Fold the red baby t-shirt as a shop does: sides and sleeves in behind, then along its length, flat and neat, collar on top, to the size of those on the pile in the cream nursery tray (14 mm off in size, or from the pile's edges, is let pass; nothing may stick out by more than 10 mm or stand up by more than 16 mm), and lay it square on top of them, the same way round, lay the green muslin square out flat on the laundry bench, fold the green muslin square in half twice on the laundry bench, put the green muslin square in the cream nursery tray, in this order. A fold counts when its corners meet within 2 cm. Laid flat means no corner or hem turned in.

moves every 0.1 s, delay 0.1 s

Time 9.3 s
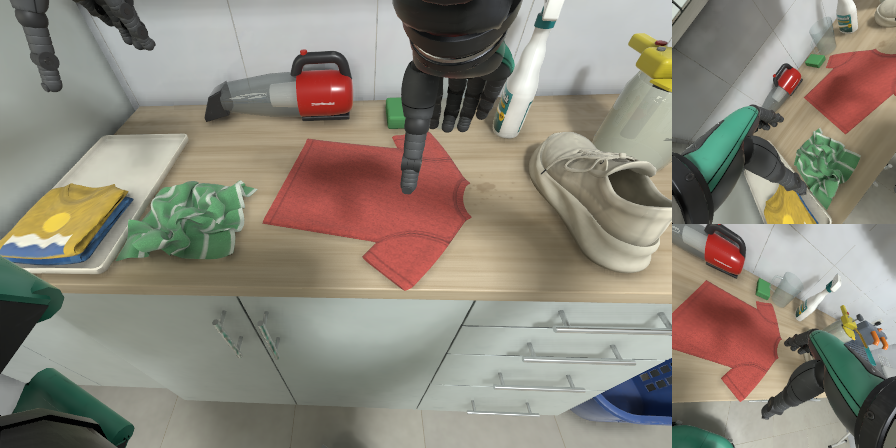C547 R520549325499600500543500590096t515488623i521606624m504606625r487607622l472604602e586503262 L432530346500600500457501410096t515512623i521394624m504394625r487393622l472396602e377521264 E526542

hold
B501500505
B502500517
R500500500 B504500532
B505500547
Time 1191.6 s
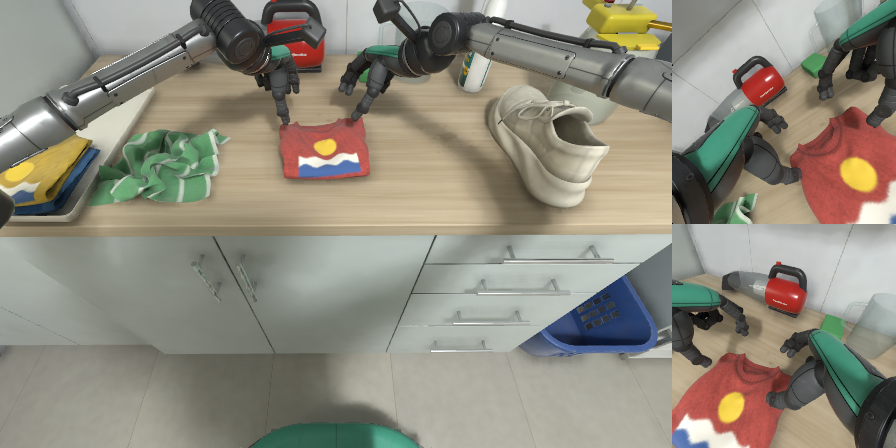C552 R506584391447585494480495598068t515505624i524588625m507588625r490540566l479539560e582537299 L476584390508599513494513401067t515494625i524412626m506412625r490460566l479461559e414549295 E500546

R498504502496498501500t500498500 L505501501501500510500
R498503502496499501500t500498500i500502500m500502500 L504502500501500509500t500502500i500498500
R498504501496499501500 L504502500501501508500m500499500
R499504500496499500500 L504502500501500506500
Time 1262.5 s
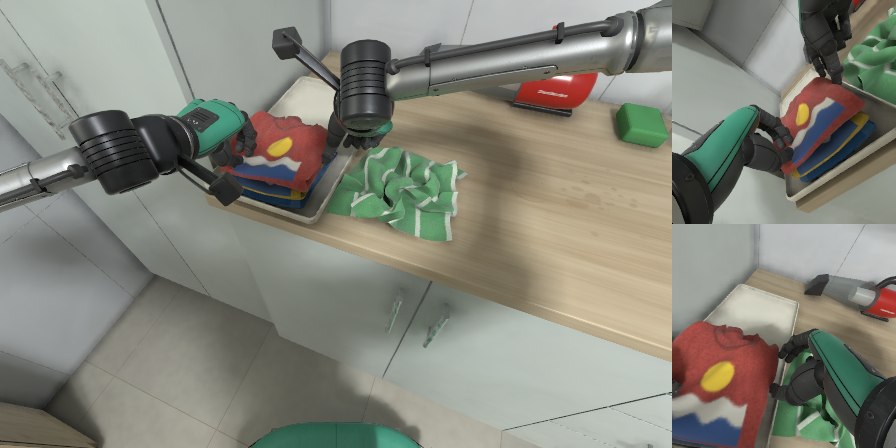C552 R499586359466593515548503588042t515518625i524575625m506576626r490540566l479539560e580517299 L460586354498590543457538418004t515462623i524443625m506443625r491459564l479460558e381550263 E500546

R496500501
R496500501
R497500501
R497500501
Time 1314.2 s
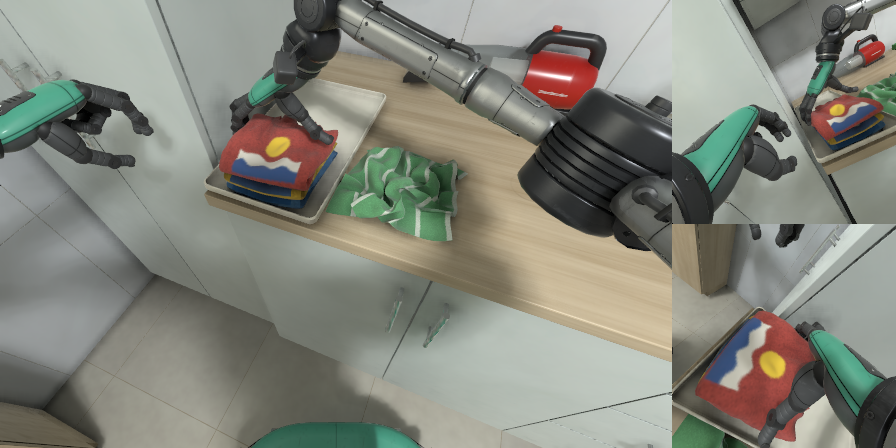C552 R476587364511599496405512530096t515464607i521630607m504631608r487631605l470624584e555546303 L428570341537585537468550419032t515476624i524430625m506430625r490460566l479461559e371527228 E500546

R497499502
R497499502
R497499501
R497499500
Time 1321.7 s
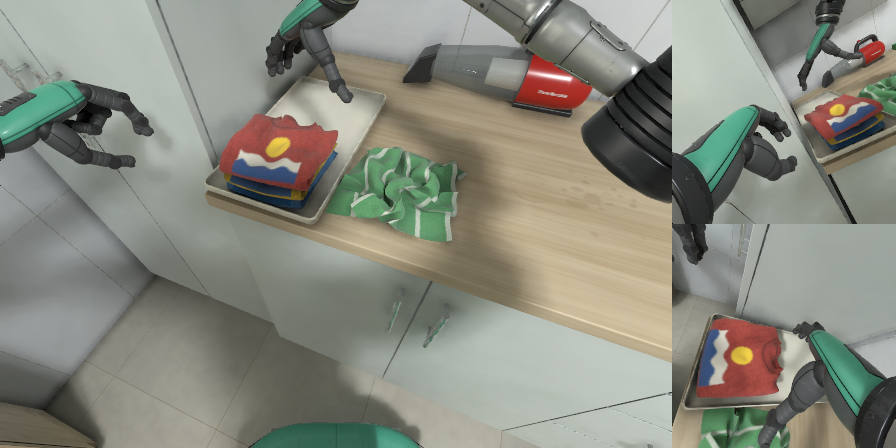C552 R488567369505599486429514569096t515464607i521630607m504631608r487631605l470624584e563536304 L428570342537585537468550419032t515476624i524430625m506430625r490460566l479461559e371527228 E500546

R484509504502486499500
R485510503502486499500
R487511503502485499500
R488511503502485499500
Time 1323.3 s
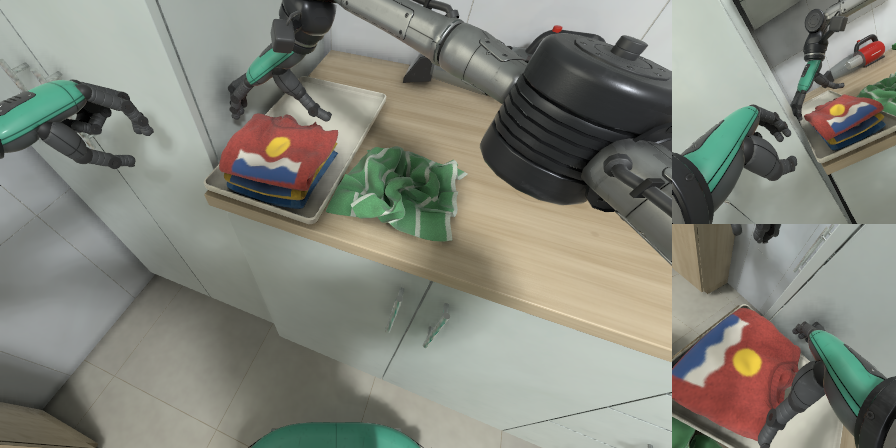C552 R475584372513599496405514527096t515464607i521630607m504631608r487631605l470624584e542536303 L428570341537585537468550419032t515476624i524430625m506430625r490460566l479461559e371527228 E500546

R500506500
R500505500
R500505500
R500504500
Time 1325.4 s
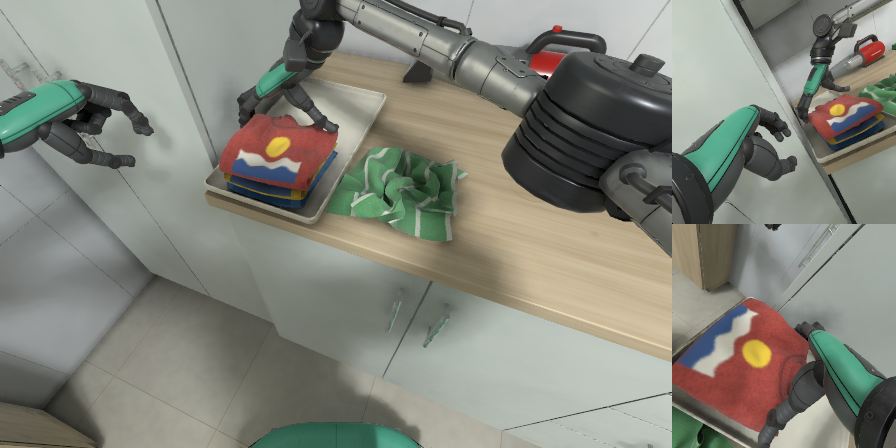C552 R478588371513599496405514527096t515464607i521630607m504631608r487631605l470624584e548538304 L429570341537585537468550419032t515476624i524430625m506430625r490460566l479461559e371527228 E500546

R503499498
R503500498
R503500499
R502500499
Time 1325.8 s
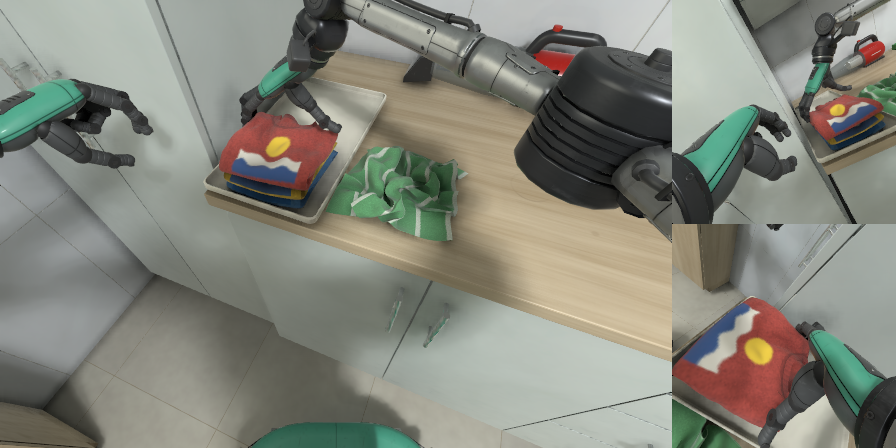C552 R480588370513599496405514527096t515464607i521630607m504631608r487631605l470624584e551538304 L429570341537585537468550419032t515476624i524430625m506430625r490460566l479461559e371527228 E500546

R502500498
R502500499
R502500499
R502499499
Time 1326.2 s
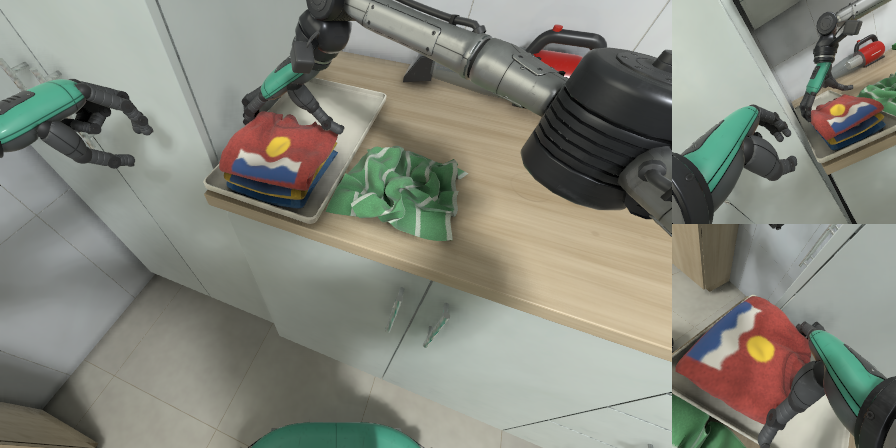C552 R481588370513599496405514527096t515464607i521630607m504631608r487631605l470624584e552538304 L429570341537585537468550419032t515476624i524430625m506430625r490460566l479461559e371527228 E500546

R502499499
R502500499
hold
R501500499
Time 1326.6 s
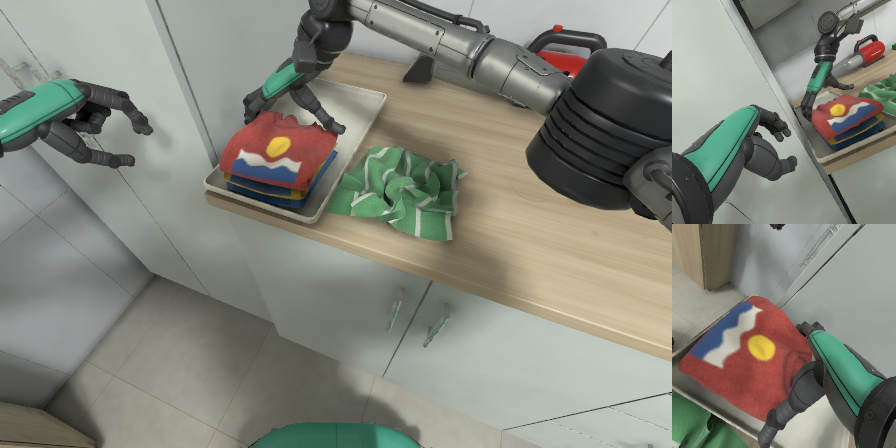C552 R481588370513599496405514527096t515464607i521630607m504631608r487631605l470624584e553538304 L429570341537585537468550419032t515476624i524430625m506430625r490460566l479461559e371527228 E500546

hold
hold
hold
R499500501
R498500501
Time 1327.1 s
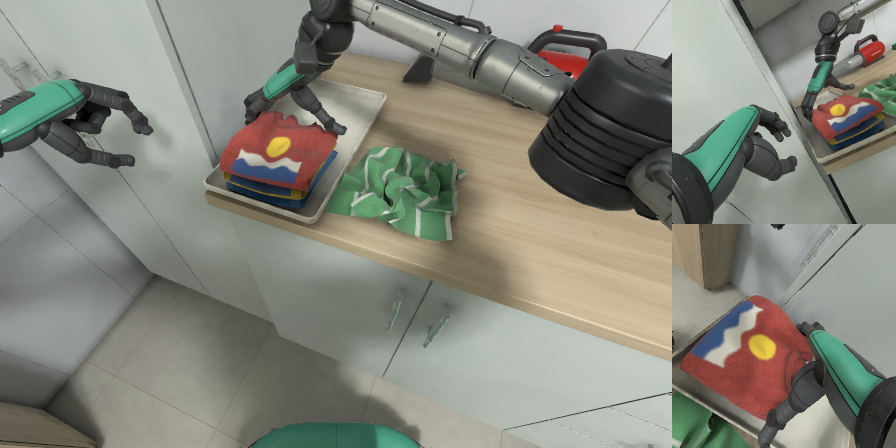C552 R482588369513599496405514527096t515464607i521630607m504631608r487631605l470624584e554538304 L429570341537585537468550419032t515476624i524430625m506430625r490460566l479461559e371527228 E500546

R497499501
R497499501
R496499501
R496500502
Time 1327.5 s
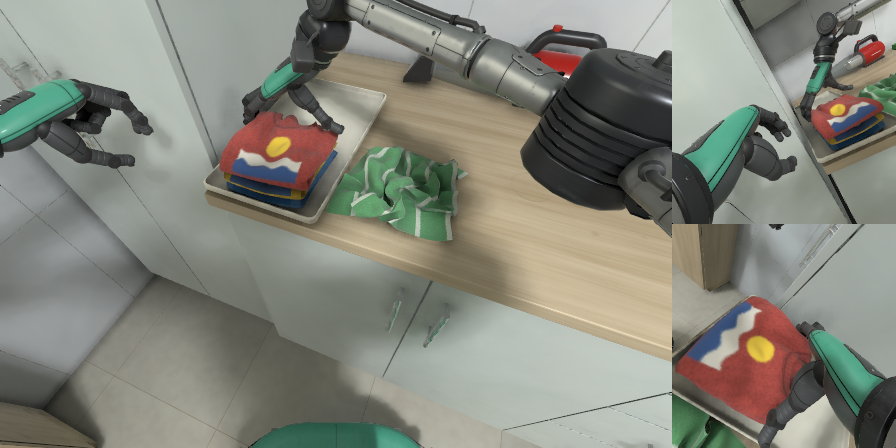C552 R481588370513599496405514527096t515464607i521630607m504631608r487631605l470624584e552538304 L429570341537585537468550419032t515476624i524430625m506430625r490460566l479461559e371527228 E500546

R496499502
R497499502
R496499501
R497500501
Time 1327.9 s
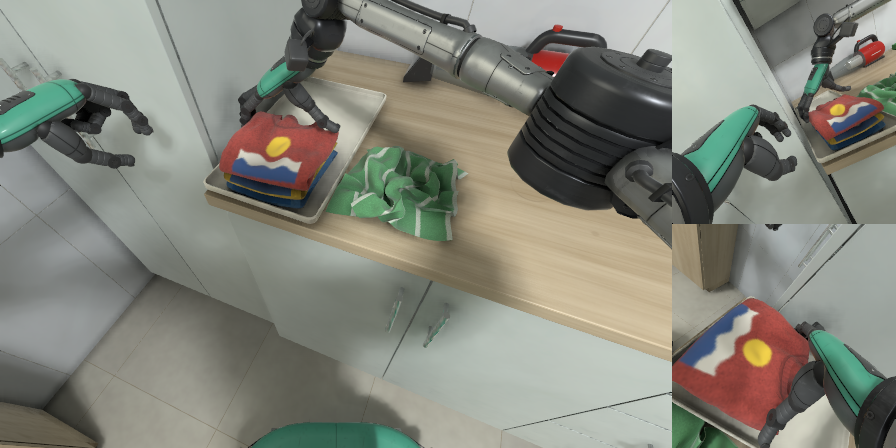C552 R479588371513599496405514527096t515464607i521630607m504631608r487631605l470624584e549538304 L429570341537585537468550419032t515476624i524430625m506430625r490460566l479461559e371527228 E500546

R497499501
R496499501
R496499502
R497499501
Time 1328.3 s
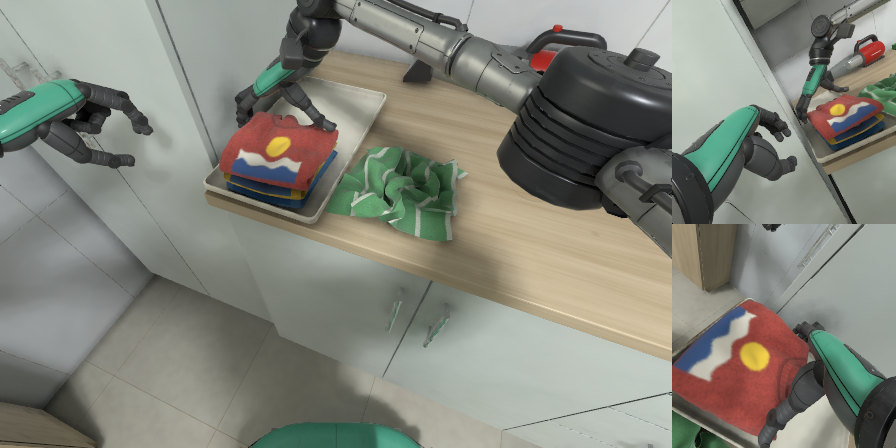C552 R477588371513599496405514527096t515464607i521630607m504631608r487631605l470624584e546538304 L428570341537585537468550419032t515476624i524430625m506430625r490460566l479461559e371527228 E500546

R498499500
R498499500
hold
R499498500
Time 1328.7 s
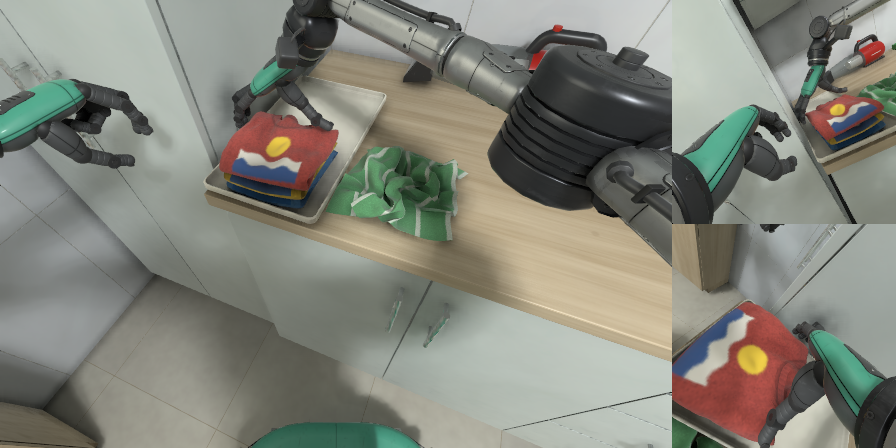C552 R476587372513599496405514527096t515464607i521630607m504631608r487631605l470624584e544537303 L428570341537585537468550419032t515476624i524430625m506430625r490460566l479461559e371527228 E500546

R500495500500501500500
R500491499
R500488499500501500500
R500485499500501500500e502489501
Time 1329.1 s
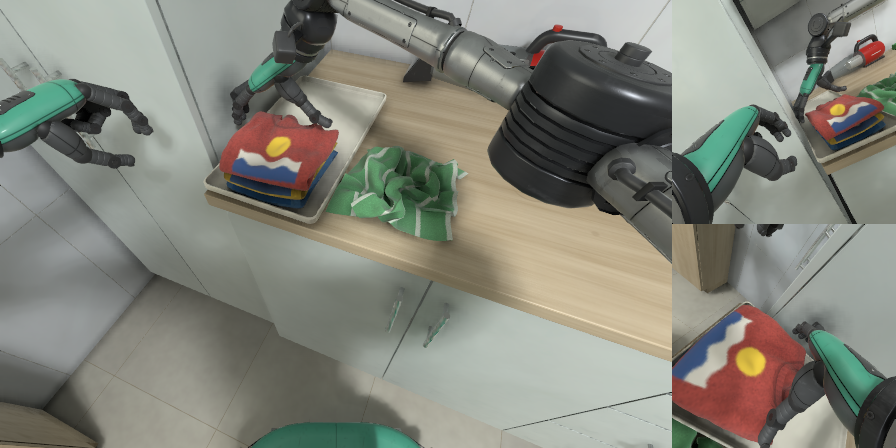C553 R476585372513599496405514528096t515464607i521630607m504631608r487631605l470624584e544536303 L429570341537585537468550419032t515476624i524430625m506430625r490460566l479461559e371527228 E500546

R500483499500501500500
R500483499500502500500
R500485499500503500500
R502486499499504501500
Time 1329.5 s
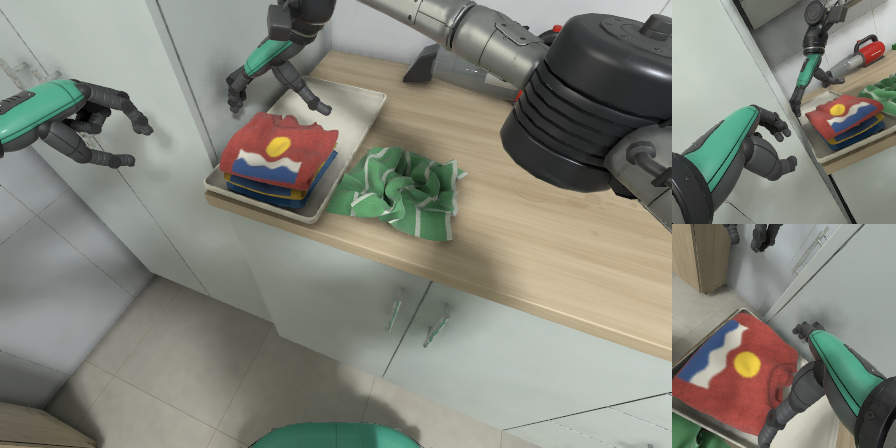C552 R476579371513599496406514530096t515464607i521630607m504631608r487631605l470624584e545532304 L429570341537585537468550419032t515476624i524430625m506430625r490460566l479461559e371527228 E500546

R505486497499507501500
R510486496499510502500
R514486495498511502500
R517487494498511502500
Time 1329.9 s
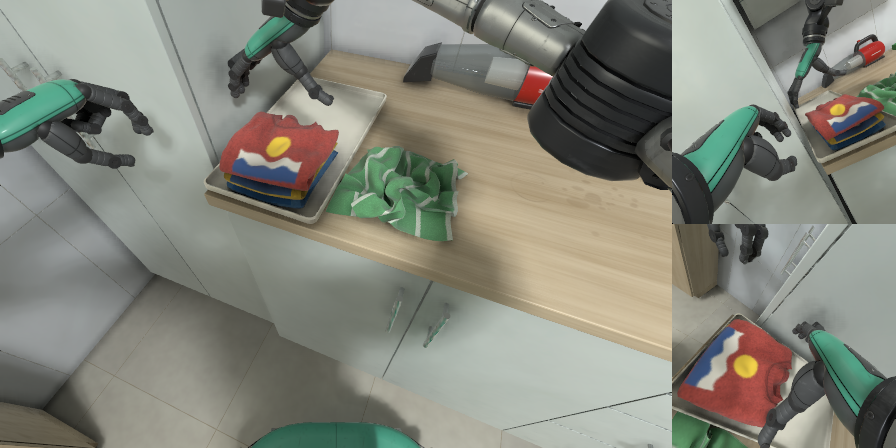C552 R478572370511599494409513539096t515464607i521630607m504631608r487631605l470624584e552530304 L429570341537585537468550419032t515476624i524430625m506430625r490460566l479461559e371527228 E500546

R518488492498511502500
R520489492498511502500
R520489493498511502500e527492496
R519491493498510502500
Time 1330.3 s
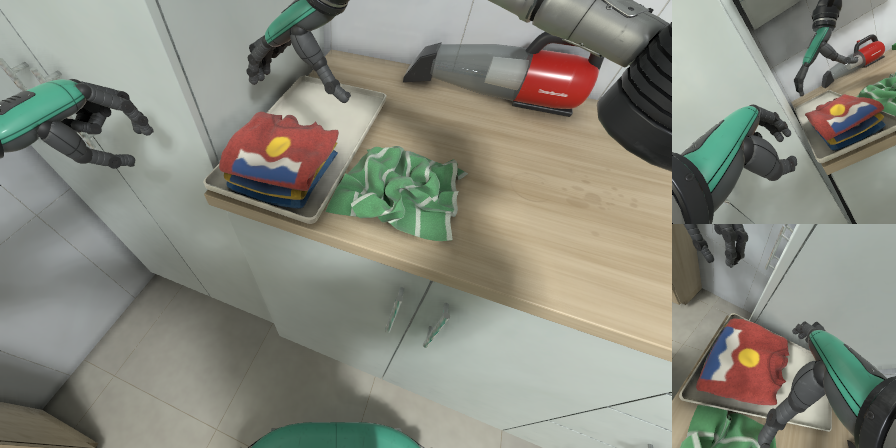C552 R486567367507599490417511554096t515464607i521630607m504631608r487631605l470624584e564528304 L429570341537585537468550419032t515476624i524430625m506430625r490460566l479461559e371527228 E500546

R518493494498510502500
R516496496499510501500
R514496497499510501500
R512497497499511502500
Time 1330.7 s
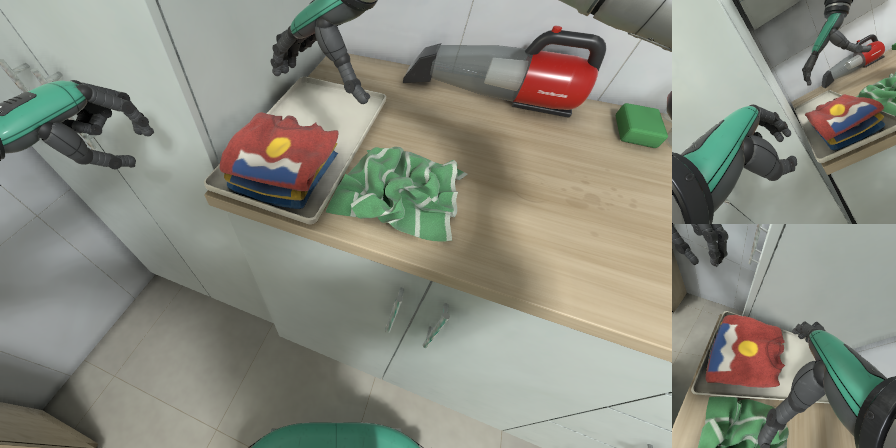C552 R493564365502599487426510566096t515464607i521630607m504631608r487631605l470624584e575526302 L429570342537585537468550419032t515476624i524430625m506430625r490460566l479461559e371527228 E500546

R511498497499511502500
R511498498499510501500
R511498498499509501500
R510499499499509501500
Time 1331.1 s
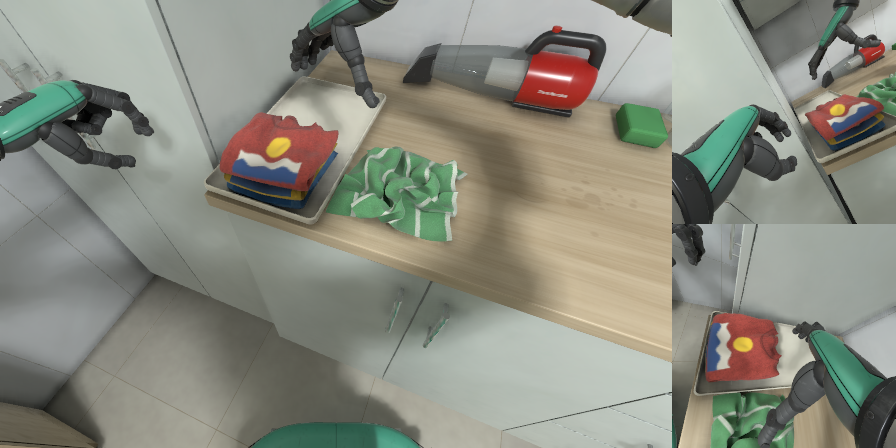C552 R498563363497599486437509578096t515464607i521630607m504631608r487631605l470624584e581526300 L429570342537585537468550419032t515476624i524430625m506430625r490460566l479461559e371527228 E500546

R509499499499508501500
R508499499500508501500
R507500499500507501500
R506500499500506501500e506495497
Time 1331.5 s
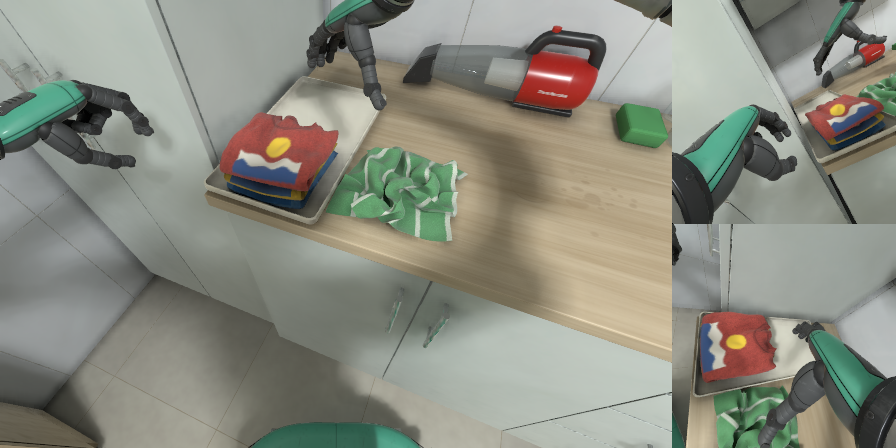C552 R502563363493599486448509585096t515464607i521630607m504631608r487631605l470624584e585525298 L429570342537585537468550419032t515476624i524430625m506430625r490460566l479461559e371527228 E500546

R504499500
R501499500500501500500
hold
R500500500
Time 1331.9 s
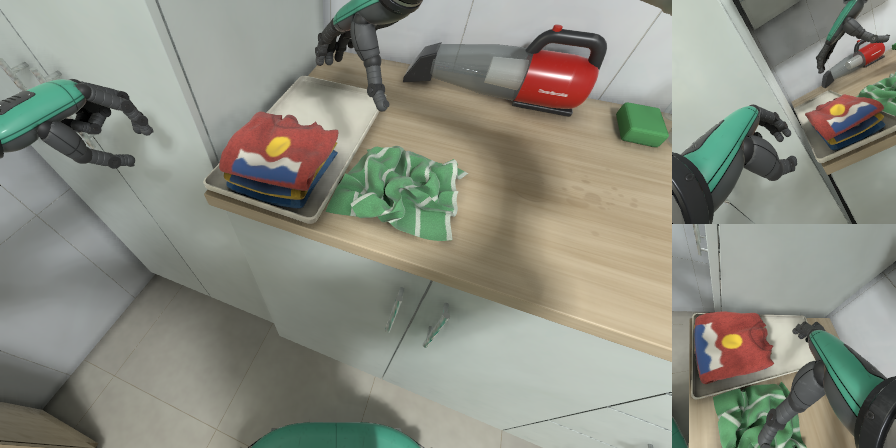C552 R504563363492599486453508588096t515464607i521630607m504631608r487631605l470624584e587524297 L428570341537585537468550419032t515476624i524430625m506430625r490460566l479461559e371527228 E500546

B500500499
B498497491
B493491476
B488485461
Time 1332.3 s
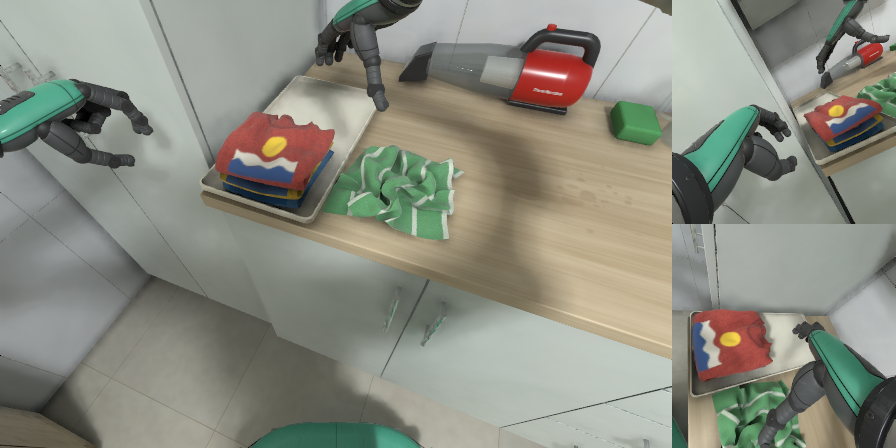C553 R504563363492599486453509588096t515464607i521630607m504631608r487631605l470624584e586524298 L429570341538585537468550419032t515476624i524430625m506430625r490460566l479461559e372527227 E500546

B485481448
B482478438
B480476433
B480476433
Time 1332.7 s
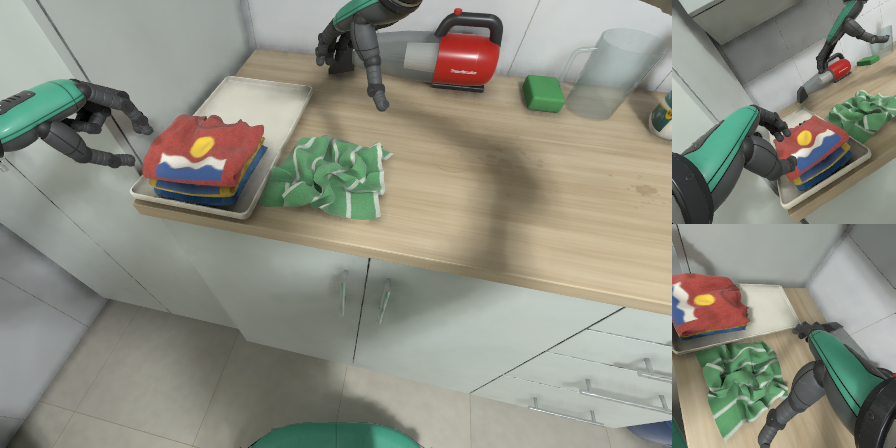C553 R504563363492599486453509588096t515464607i521630607m504631608r487631605l470624584e583524300 L429570341537585537468550419032t515476624i524430625m506430625r490460566l479461559e369527225 E500546

B482478438
B485481447
B489485460
B493491476
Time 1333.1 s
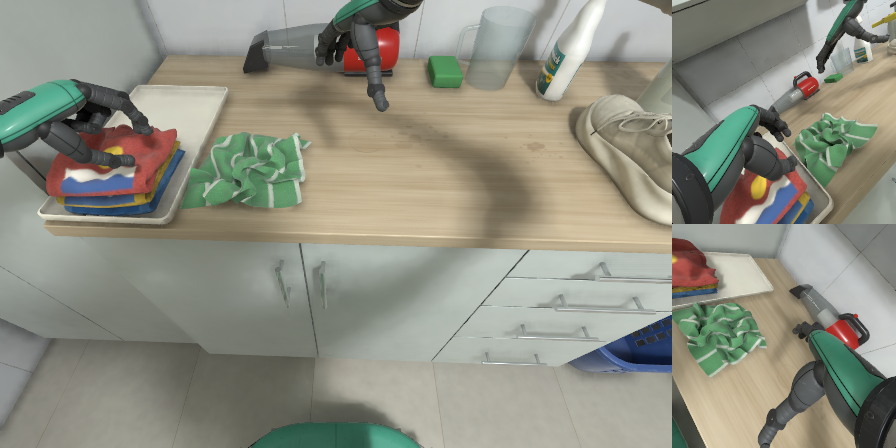C552 R503563363491599486453508588096t515464607i521630607m504631608r487631605l470624584e584524299 L428570341537585537468550419032t515476624i524430625m506430625r490460566l479461559e369527227 E500546

hold
hold
hold
hold
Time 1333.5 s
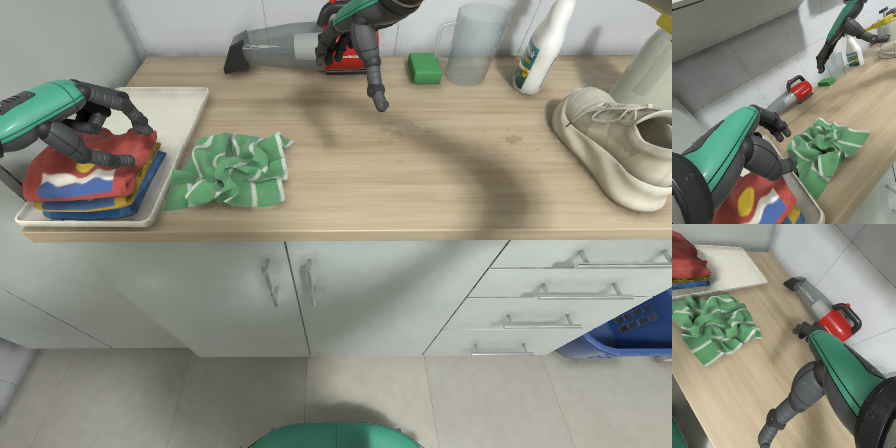C552 R504563363492599486453508588096t515464607i521630607m504631608r487631605l470624584e587524297 L429570341537585537468550419032t515476624i524430625m506430625r490460566l479461559e372527228 E500546

hold
hold
hold
hold
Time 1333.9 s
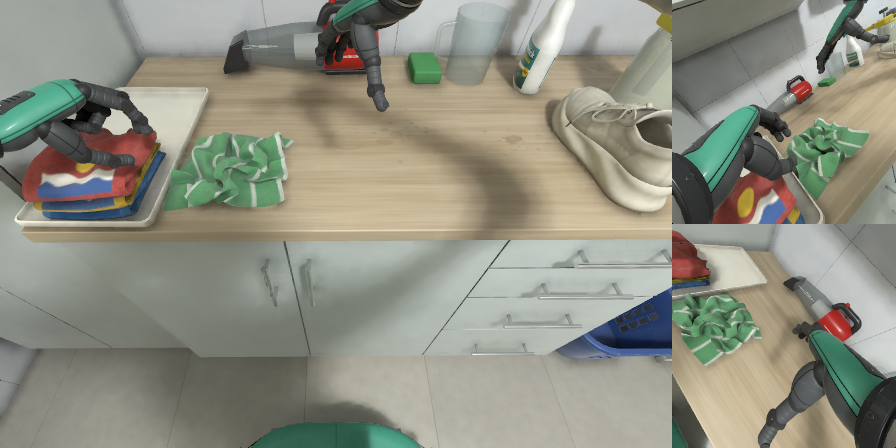C552 R504563363492599486453508588096t515464607i521630607m504631608r487631605l470624584e586524297 L428570341537585537468550419032t515476624i524430625m506430625r490460566l479461559e371527228 E500546

Ri500499501
Rt500504504i501495505m500497503r500494503l500500499
Rt502511510i502491509m501491508r500464510l501486513
Rt502518513i502483513m502486512r501423494l504450520
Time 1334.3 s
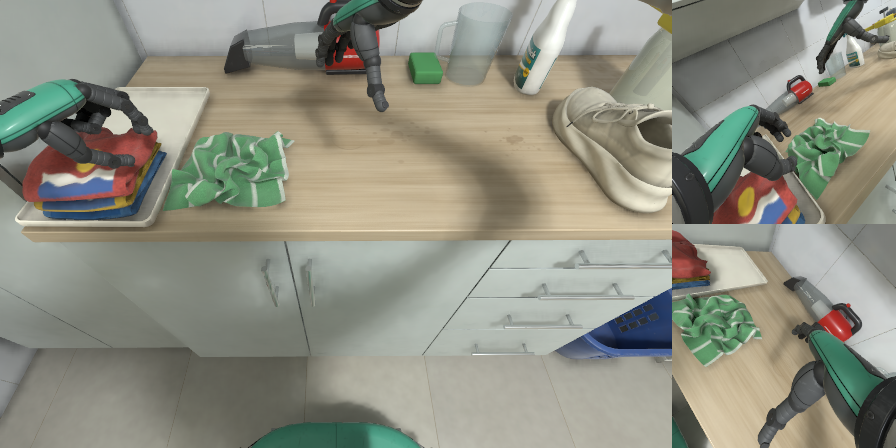C552 R504563363492599486453508588096t515465609i522627610m504629610r487627607l470623586e587524297 L429570341537585537468550419032t515476624i524430625m506430625r490460566l479461559e371527228 E500546

Rt502519512i502483511m502483512r502420466l508423496
Rt501514508i501486508m501484510r503448455l507432463
Ri500491504l506467457
Rt498503501i500495502l502493476
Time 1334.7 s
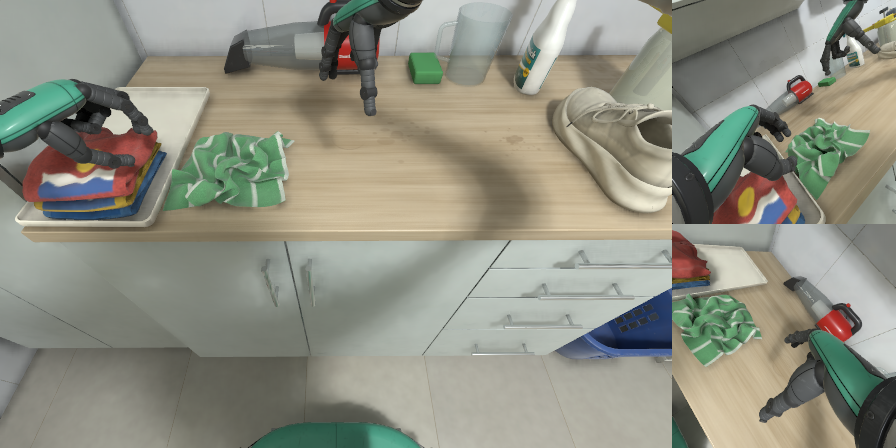C552 R504563363492599486453508588096t517486622i524610623m506610624r489541575l479541576e587524297 L429570341537585537468550419032t515476624i524430625m506430625r490460566l479461559e371527228 E500546

hold
R499500499t498503501i500498501m500497500r500500498l501499496 L501500499500499501500
R496502496500501502500r500500498 L503500499499498503500
R492505493500502504500t500505501i500495501m500495500r500500497l500500497 L506500498498497505500t500501500
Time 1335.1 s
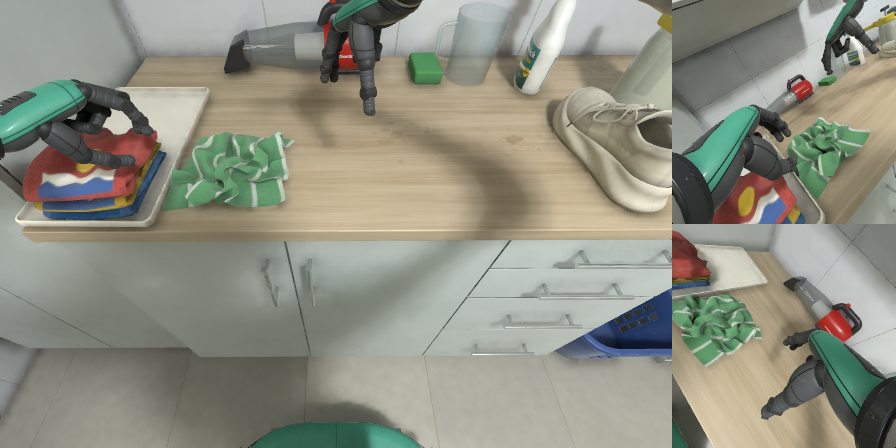C552 R503563363491599486453508588096t515488623i524605624m506606625r490540569l479539562e587524297 L429570341536585538468549419032t515476624i524430625m506430625r490460566l479461559e371527228 E500546

R491506492500502504500t500501500i500497501m500499500 L507501497498496506500
R491506491501502504500t500507502i500494501m500495500r500500497l500500498 L507501498498494507500
R490507491501503505500t500504500i500497500r500500499l500500499 L507500499499494508500
R489508490500503505500t500506500i500496500m500495500 L507501499499494509500i500499500m500499500
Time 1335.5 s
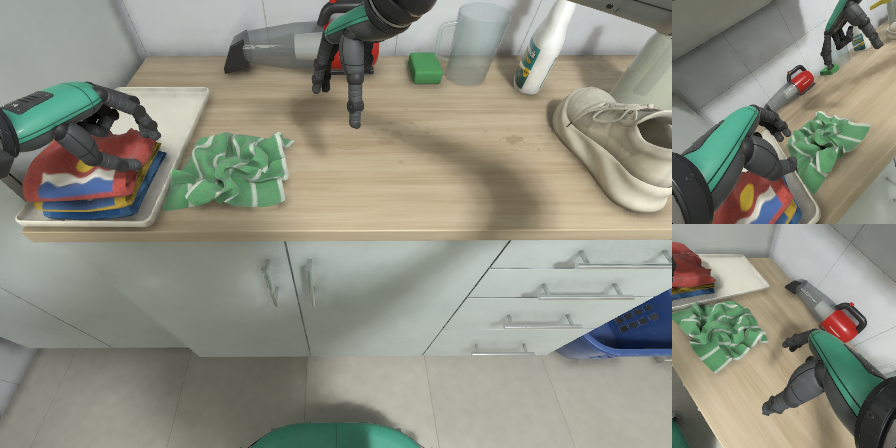C552 R499566359485598487456505590092t515493625i523599626m506601625r490540566l479539559e588526296 L431571340525590537469543415032t515477624i524430625m506430625r490460566l479461559e371525229 E500546

R488509490500503505500i500497499m500495500l500500501 L507502498498493509500
R488509490501503506500t500503500i500496500m500495500 L507503499498492509500
R488509489501503507500t500505500i500496500m500495500 L507503499498492510500
R488510489500503507500t500510500i500493500m500492500 L507504499497492511500t500501500m500499500
